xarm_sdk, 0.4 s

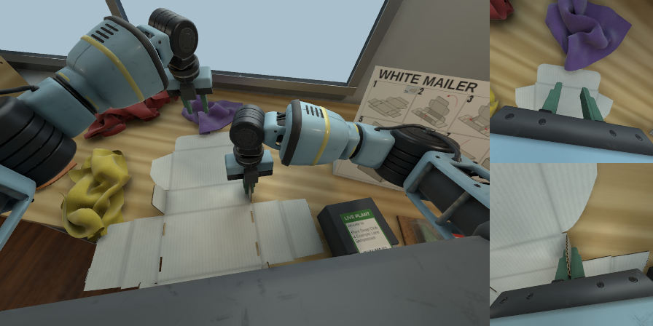R 445 -58 802, -15 0 -99, 0 -100 0, 2. L 665 62 918, 15 -3 -99, -7 -100 2, 36. Base. Camera 193 -10 1282, 58 -8 -81, -14 -99 0
right.set_servo_cartesian([444.8, -57.7, 801.8, -180.0, 8.6, 0.1])
right.set_gripper_position(18)
left.set_servo_cartesian([664.9, 62.0, 917.9, 179.0, -8.9, -3.8])
left.set_gripper_position(277)
base.move(0.0, 0.0, 0.0)

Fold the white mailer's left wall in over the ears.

right.set_servo_cartesian([439.1, -57.0, 808.5, -179.9, -3.6, 0.6])
right.set_gripper_position(3)
left.set_servo_cartesian([597.4, 86.6, 919.6, 179.1, 19.6, -1.2])
left.set_gripper_position(254)
